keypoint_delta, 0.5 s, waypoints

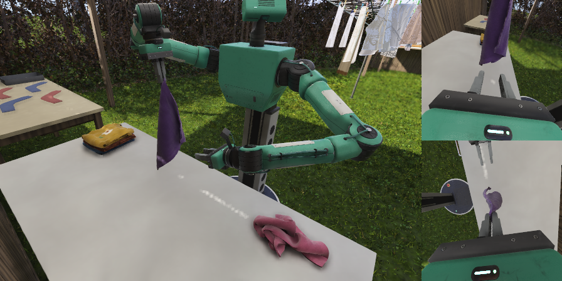R -176 206 816, 15 98 -12, -64 0 -77, 4. L -19 445 683, -73 32 60, 64 1 77, 36. Base. Camera 1461, 1 49 87, 100 -3 0

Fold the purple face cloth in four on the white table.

R500500500497500497503500503 L500500500 B500500500
